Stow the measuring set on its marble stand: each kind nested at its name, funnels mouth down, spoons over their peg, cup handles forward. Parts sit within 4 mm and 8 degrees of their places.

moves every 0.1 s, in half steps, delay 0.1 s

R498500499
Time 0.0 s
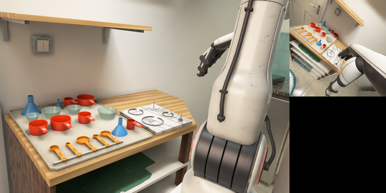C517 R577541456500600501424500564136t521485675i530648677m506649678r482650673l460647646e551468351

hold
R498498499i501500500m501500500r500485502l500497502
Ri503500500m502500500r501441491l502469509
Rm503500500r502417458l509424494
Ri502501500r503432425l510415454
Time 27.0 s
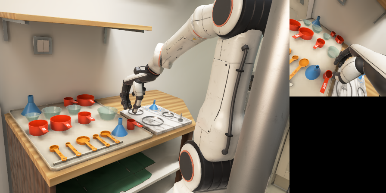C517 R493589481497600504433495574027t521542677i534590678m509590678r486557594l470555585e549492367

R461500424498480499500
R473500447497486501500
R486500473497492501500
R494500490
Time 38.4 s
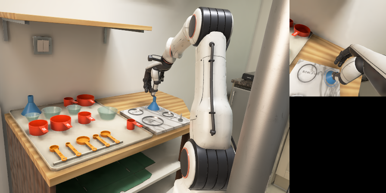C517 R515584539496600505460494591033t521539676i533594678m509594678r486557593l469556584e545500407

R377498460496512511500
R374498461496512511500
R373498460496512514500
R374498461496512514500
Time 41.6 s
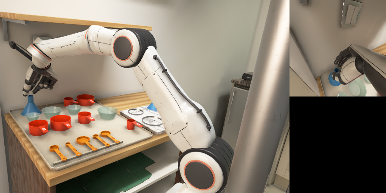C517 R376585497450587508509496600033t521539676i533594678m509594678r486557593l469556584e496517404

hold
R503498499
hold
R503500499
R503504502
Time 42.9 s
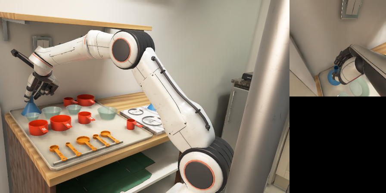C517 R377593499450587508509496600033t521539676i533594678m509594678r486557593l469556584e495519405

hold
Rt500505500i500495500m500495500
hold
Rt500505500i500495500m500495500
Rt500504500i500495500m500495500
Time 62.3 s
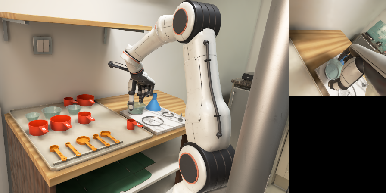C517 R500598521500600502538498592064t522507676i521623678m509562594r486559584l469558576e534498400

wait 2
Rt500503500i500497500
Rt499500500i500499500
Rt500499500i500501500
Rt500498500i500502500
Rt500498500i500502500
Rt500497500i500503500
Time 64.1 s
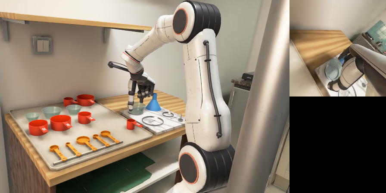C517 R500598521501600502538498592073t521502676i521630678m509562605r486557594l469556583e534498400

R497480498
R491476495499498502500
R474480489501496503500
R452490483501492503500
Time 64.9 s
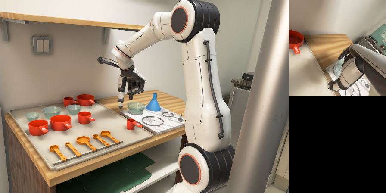C517 R480593515497600503528498596073t521502676i521630678m509562606r486557594l470556584e530498397

R382498461500480507500
R383498462499482509500
R382498461500482512500
R379498461500480512500
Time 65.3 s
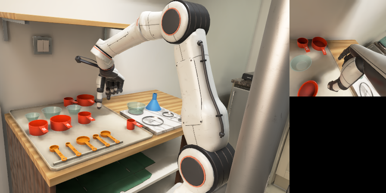C517 R457593508493600503516498599073t521502676i521630678m509562606r486557594l470556584e526499397

R381498462499480509500
R381498462499480509500
R382498463499480509500
R385498463498480511500
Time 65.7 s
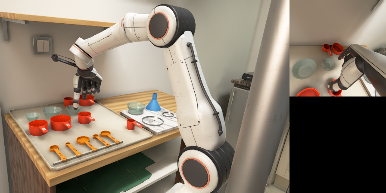C517 R430593499487599501502499600073t521502676i521630678m509562606r486557594l470556584e517502398

R400500469498484511500
R421502477499488509500
R445504484500490507500
R471504490
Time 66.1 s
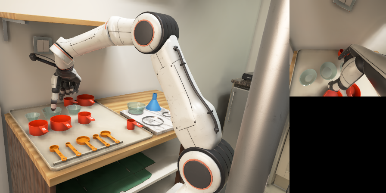C517 R408594492482598499490500600073t521502676i521630678m509562606r486557594l470556584e508507400

R490502497
hold
hold
hold
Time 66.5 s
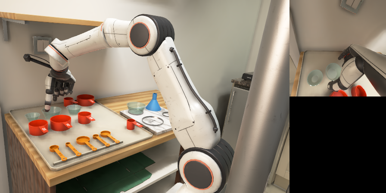C517 R403594491480598498488499599073t521502676i521630678m509562606r486557594l470556584e507508400

hold
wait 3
R504498500
hold
hold
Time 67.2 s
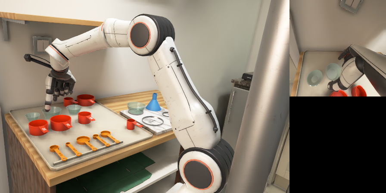C517 R404595491480598498488499599073t521502676i521630678m509562606r486557594l470556584e507508400

hold
R502500501t500503500i500499500
R502504501t500507501i500495501m500500497r500500497l500500498
R503514499t500503500i500498500m500501500r499500500l500500501
R503522499t500503500i500498500r499500500l500500501
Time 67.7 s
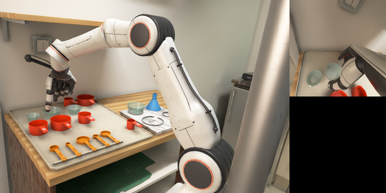C517 R404595492480598498488499599067t521506677i521627679m509562604r486557593l470556583e507508401

R503526499500498500500t500504500i500497500m500500497r500501497l500500498
R503526499t500499500i500499500m500500501r501500500l501500500
R503518499i500501500
R501508498m500500502r500500502
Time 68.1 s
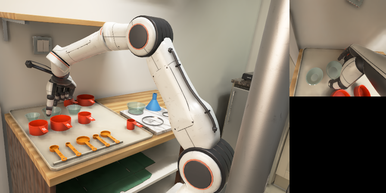C517 R404601491480598498487499599065t521508677i521626678m509562604r486557592l470556583e506509401

Rl500500501
R503498499
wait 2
Rt500503500i500499500
Rt500505500i500496500
Rt500505500
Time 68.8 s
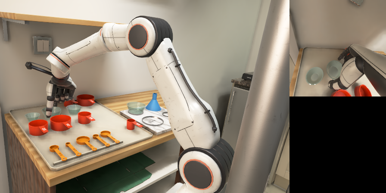C517 R404602491480598498487499599064t521508677i521626678m509562605r486557594l470555585e506509402

Rt500505500i500496500
Rt500504500i500496500
Rt500504500i500496500
Rt500499500i500496500
Ri500496500
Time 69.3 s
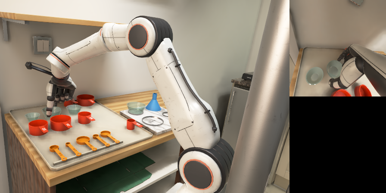C517 R404602491480598498487499599056t521513677i521620678m509562605r486557594l470555585e506509402

Rt500501500i500500499
Rt500506500i500497500m500500498r500500498l500500498
Ri500497500m500499495r500500496l501500496
Rt500506500i500495500r500500496
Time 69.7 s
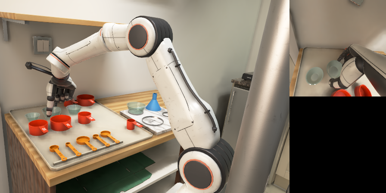C517 R404602491480598498487499599056t521513677i521619678m509562604r486557592l470556584e506509402

Rt500506500m500500495r500500496l501501496
Rm500500495r500500496l501501496
Rr500501496l500501497
Rm500501497l500501498
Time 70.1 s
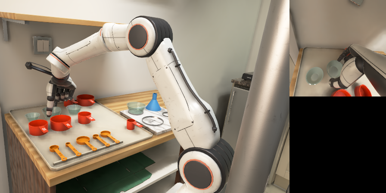C517 R404602491480598498487499599055t521514677i521618678m509562597r486557587l470557578e506509402

R503486499m500501498r499502498l500501498
R506470501500502500500
R522446506500504500500
R544436512500506500500
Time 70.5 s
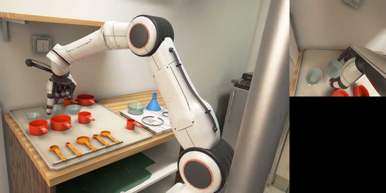C517 R405598492480598498488499599055t521514677i521618678m509562595r486559584l469558576e506509401

R573450522499510502500
R601474529497516501500
R619492535498518499500
R625496536501520498500
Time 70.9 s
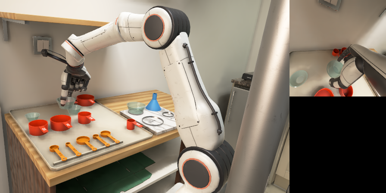C517 R425589498479598500499500600055t521514677i521618678m509562595r486559584l469558576e518502397

R629494537499520497500
R633490539498520499500
R634486540498520499500
R633484539499520497500
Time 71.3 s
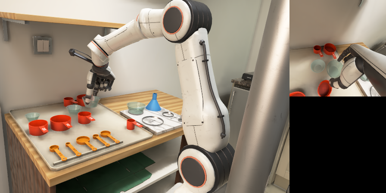C517 R450588505479598502511500599055t521514677i521618678m509562595r486559584l469558576e527498395

R631488538499520497500
R631494538499522497500
R629496537499522497500
R621498534502520497500
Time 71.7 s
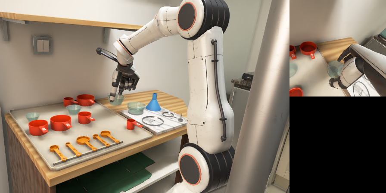C517 R478586514479598505526501596055t521514677i521618678m509562595r486559584l469558576e536495391

R606498530502516497500
R581498524499512497500
R549498515499508497500
R524500507501506498500
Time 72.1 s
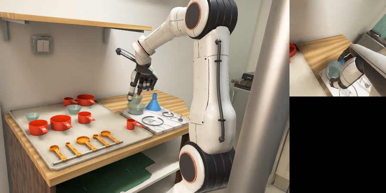C517 R498586520480598506537501593055t521514677i521618678m509562595r486559584l469558576e540495391

R509500501
hold
hold
hold
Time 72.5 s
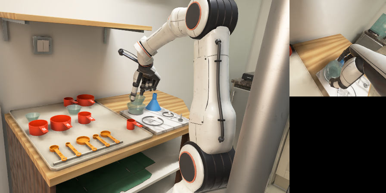C517 R500586521481598507538500592055t521514677i521618678m509562595r486559584l469558576e540495391

hold
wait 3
R499498497
hold
hold
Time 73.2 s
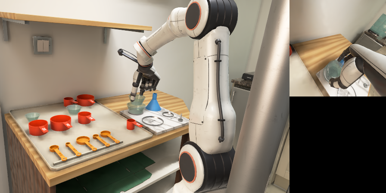C517 R500586521481598507538500592055t521514677i521618678m509562595r486559584l469558576e540495391

hold
R501500498
R502506497
R503516495
R501524494502500501500
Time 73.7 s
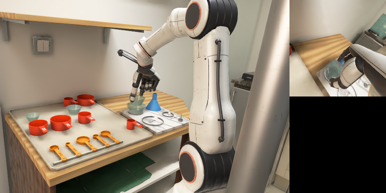C517 R500587520481598507538500592055t521514677i521618678m509562595r486559584l469558576e540495391

R500526496
R501524498
R501518498
R501510498
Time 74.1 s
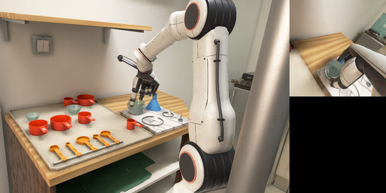C517 R500594520481598508538500592055t521514677i521618678m509562595r486559584l469558576e540495392

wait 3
Rt500503500i500497500
Rt500501500i500499500
Rt500499500i500501500
Rt500498500i500502500
Rt500497500i500502500
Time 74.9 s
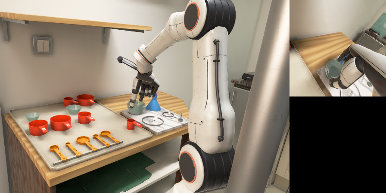C517 R500594520481598508538500592056t521513677i521619678m509562595r486559584l469558576e540495392

Rt500496500i500504500m500500502r500500501l500499501
Ri500504500m500499506r500500503l500499502
Rm500499508l500500504
Rm500500507r500500503l500500504
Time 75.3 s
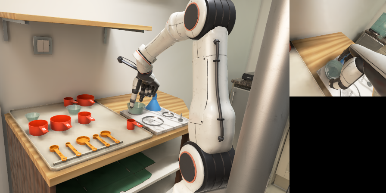C517 R500594520481598508538500592062t521510677i521623678m509562597r486558586l469557577e540495392

Rr500500503l500500504
Rm500500502r500500503
R500496500r500500503l501500502
Rm500500501r500500503
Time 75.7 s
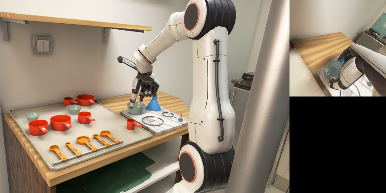C517 R500594520481598508538500592063t521509677i521624678m509562604r486559590l469557582e540495392

R501494498r500499502l501499501
R501492498r500499502l501499501
R501486498
R497482498l501499501
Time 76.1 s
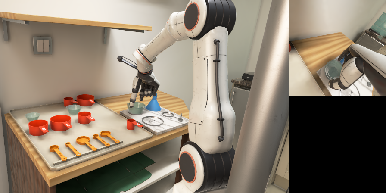C517 R500593520481598508538500592063t521509677i521624678m509562605r486558593l470556584e540495392

R489478496
R467482492502502501500
R440490488502502504500
R411498482502502504500
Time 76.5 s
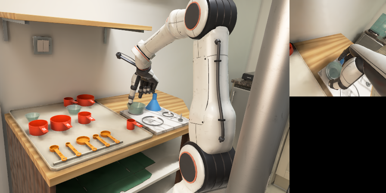C517 R495589519480598509539499592063t521509677i521624678m509562605r486557594l470555585e539495391

R389498479501504505500
R380498476501506505500
R375500475503504506500
R373500476502504508500
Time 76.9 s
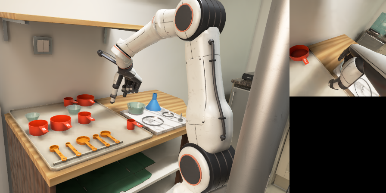C517 R471589515477597512543499591063t521509677i521624678m509562605r486557594l470555585e530497395

R373500476502504508500
R374500474504504509500
R378504475504504509500
R390510477503504506500
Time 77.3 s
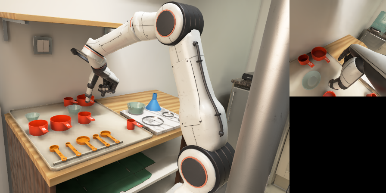C517 R446589511473595514546499589063t521509677i521624678m509562605r486557594l470555585e521501398

R412524483501502505500
R440526488501500505500
R469520493
R489508498
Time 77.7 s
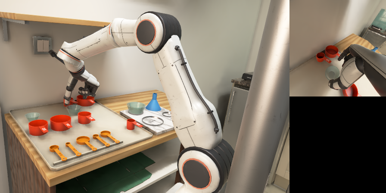C517 R425594507471594517548499588063t521509677i521624678m509562605r486557594l470555585e509507402

R500502500501500503500
hold
hold
hold
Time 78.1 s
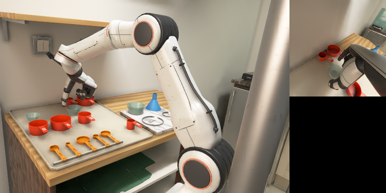C517 R424595507470594517548500588063t521509677i521624678m509562605r486557594l470555585e509507402

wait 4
R503498499
hold
hold
R503500499i500499500
R503504499t501504500i501495500m500500498r500500498l500501498
R503514499t500502500i500497500m500500501r500499500l500501500
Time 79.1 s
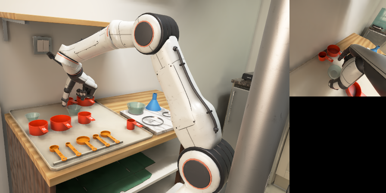C517 R424595507470594517548500588062t521509677i521624678m509562605r486557594l470555585e509507402

R504524500t500502500i500497500m500500501r500499500
R503528499t500501500i500499500r500500501l500500501
R503524499i501500500
R503516499i500501500
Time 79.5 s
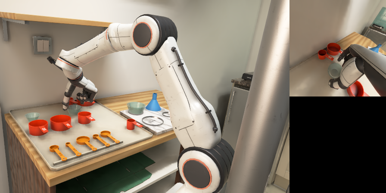C517 R425601507470594517548500588058t521512677i521620678m509562606r486557594l470556584e508508403

R503508499
hold
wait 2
Rt500505500i500495500
hold
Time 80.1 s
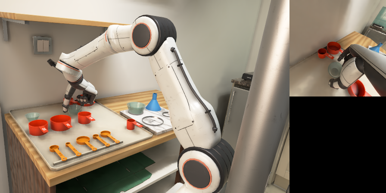C517 R425603507470594517548500588058t521512677i521621678m509562606r486557594l469556584e508509403

Rt500505500i500495500
Rt500504500i500495500
Rt500504500i500495500
Rt500504500i500495500
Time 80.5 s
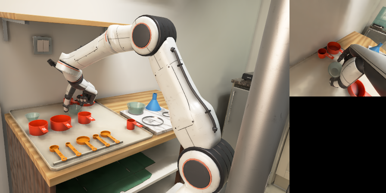C517 R425603507470594517548500588049t522518677i521614678m509562606r486557594l469556584e508509403

Rt500498500i500495500
Rt500501500i500498500
Rt500505500i501496500m500500496r500501497l501500497
Rt500507500m500499495r500500496
Rt500507500i500496500m500500495r500500496l501501496
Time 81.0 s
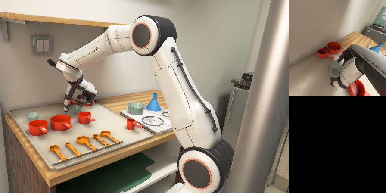C517 R425603507470594517548500588046t521518677i521610678m509562605r486557593l470556584e508509403

Ri500495499m500500495r500500496l500501496
Rm500500496r500500496
Rm500500496r500501496l500501497
hold
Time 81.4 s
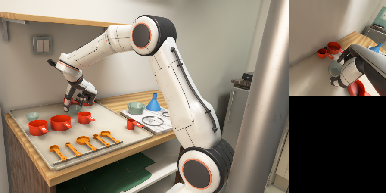C517 R425603507470594517548500588045t521520677i521610678m509562598r486557587l470557579e508509403

R503494499m500501498r499502498l500500498
R503484499
R511462502
R523436504
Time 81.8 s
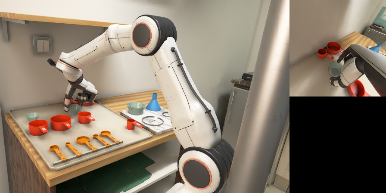C517 R425601507470594517548500588045t521520677i521610678m509562595r486559584l469557576e509508402

R549426508500502500500
R575440511500504500500
R597462517498506499500
R615482521498506499500
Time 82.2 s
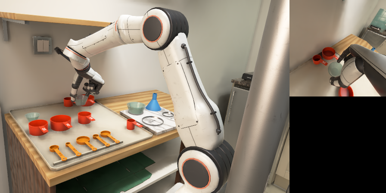C517 R437587509470594518550499587046t521520677i521610678m509562595r486559584l469557576e519501398

R623494524500506500500
R626498523500506500500
R625498520498508499500
R625498520498508499500
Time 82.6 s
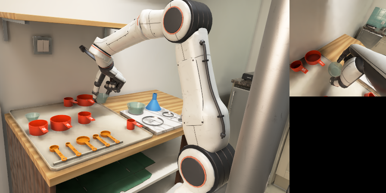C517 R460586514470594518553500585045t521520677i521610678m509562595r486559584l469557576e529497394

R622498521501508498500
R621498520501508498500
R605498518499508497500
R584496515
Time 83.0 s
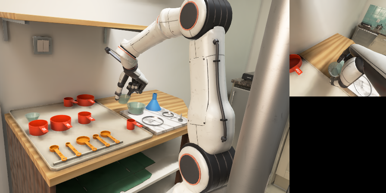C517 R487587518471594519557501582045t521520677i521610678m509562595r486559584l469557576e538495390

R557498510501504498500
R532498505
R512500500
Rt501506499i500495500m500500499r500500499
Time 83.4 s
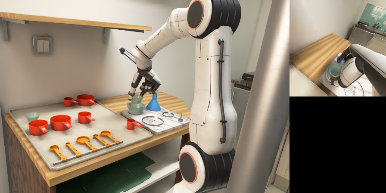C517 R500586521471594520559501581045t521520677i521610678m509562595r486559584l469557576e541494388

hold
hold
hold
hold
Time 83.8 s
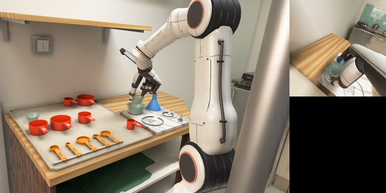C517 R500586521472594520559500580045t521520677i521611678m509562594r486559584l469557576e541494388

hold
hold
R499498497
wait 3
R501500498
R500504496
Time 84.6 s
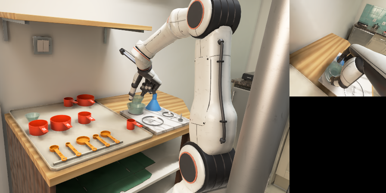C517 R500586521472594520559500580045t521520677i521611678m509562594r486559584l469557576e541494388

R501514494
R500522496502500501500
R499526497
R500526496
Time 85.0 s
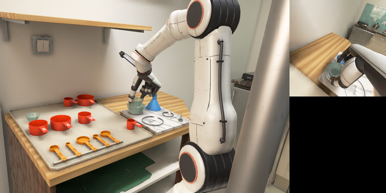C517 R500590520472594521559500580045t521520677i521611678m509562594r486559584l469557576e540494389

R502518497
R501508498
hold
hold
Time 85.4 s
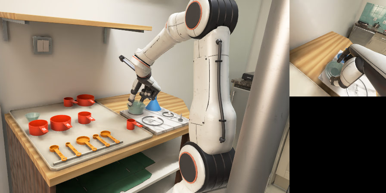C517 R500594520472594521559500580046t521520677i521611678m509562594r486559584l469557576e540494390

hold
Rt500502500i500497500
Rt501500500i500499500
Rt500499500i500501500
Rt500498500i500502500
Rt500498500i500503500
Rt500496500i500504500m500500502r500500502l500500501
Ri501504500m500499506r500498504l500500504
